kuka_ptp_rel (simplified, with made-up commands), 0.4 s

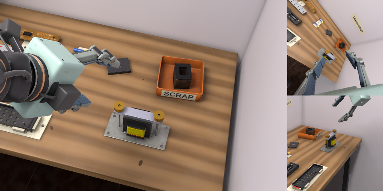R joints -11 -19 -17 139 -26 16 127, 457 -71 244, 69 -11 -71, 65 -32 68, 80. Torso joints 268. Camera 117 -292 727, 57 21 -79, 41 -91 6

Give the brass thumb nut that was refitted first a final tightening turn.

END
